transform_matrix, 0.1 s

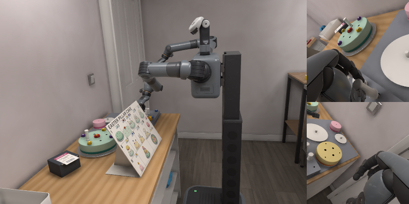R 458 -458 322, -1 0 -100, 90 43 -1, 22, tips 17 20 124, 26 73 125, 6 43 75, -13 40 67. L 512 -14 110, -2 10 -99, -41 -91 -8, 3, tips 15 -32 122, 25 -58 124, 6 -44 68, -13 -41 60. Base. Camera -22 1496 671, 26 -92 -29, -96 -25 -8
right matrix: -0.427 0.904 -0.009 0.458 0.904 0.427 -0.002 -0.458 0.002 -0.009 -1.000 0.322; gripper: 0.022; thumb: 0.017 0.020 0.124; index: 0.026 0.073 0.125; middle: 0.006 0.043 0.075; ring: -0.013 0.040 0.067
left matrix: 0.914 -0.405 -0.016 0.512 -0.402 -0.910 0.099 -0.014 -0.054 -0.084 -0.995 0.110; gripper: 0.003; thumb: 0.015 -0.032 0.122; index: 0.025 -0.058 0.124; middle: 0.006 -0.044 0.068; ring: -0.013 -0.041 0.060
base: 0.000 0.000 0.000

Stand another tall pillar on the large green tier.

right matrix: -0.427 0.904 -0.008 0.458 0.904 0.427 -0.002 -0.458 0.001 -0.008 -1.000 0.322; gripper: 0.023; thumb: 0.017 0.019 0.124; middle: 0.006 0.044 0.074; ring: -0.013 0.040 0.066
left matrix: 0.914 -0.405 -0.018 0.514 -0.402 -0.910 0.099 -0.009 -0.056 -0.084 -0.995 0.144; gripper: 0.000; thumb: 0.019 -0.047 0.118; index: 0.023 -0.043 0.118; middle: 0.006 -0.044 0.065; ring: -0.013 -0.042 0.057
